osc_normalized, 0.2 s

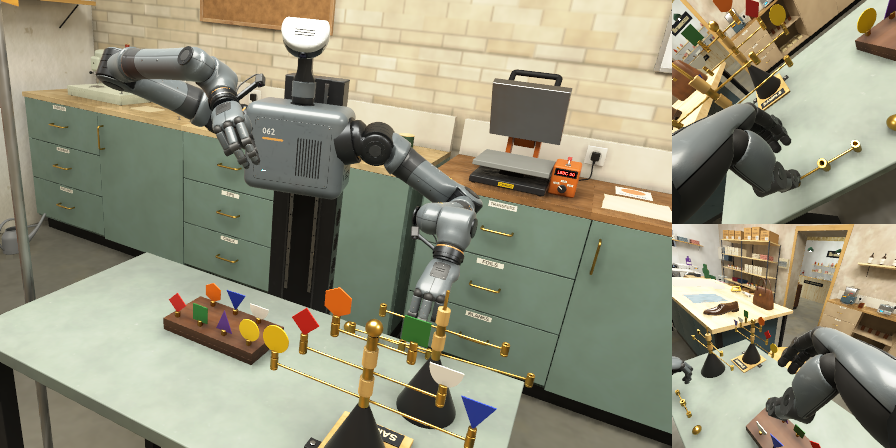R 480 15 376, 9 51 -85, 97 16 19, 46, tips 17 16 123, 26 78 124, 6 78 124, -13 40 67. L 501 409 85, 1 -4 -100, -98 21 -2, 36, tips 17 -21 123, 26 -73 124, 6 -73 124, -13 -40 67. Camera 1489 381 645, -92 -16 -35, -21 97 10

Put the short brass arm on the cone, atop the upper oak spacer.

[0.000, 0.000, 0.000, 0.000, 0.000, 0.000, 0.03, 0.000, 0.000, 0.000, 0.000, 0.000, 0.000, 0.000, 0.000, 0.000, 0.000, 0.000, 0.000, -0.048, -0.040, -0.114, 0.048, 0.001, -0.031, 0.26, 0.000, 0.000, 0.000, 0.000, 0.000, 0.000, 0.000, 0.000, 0.000, 0.000, 0.000, 0.000]
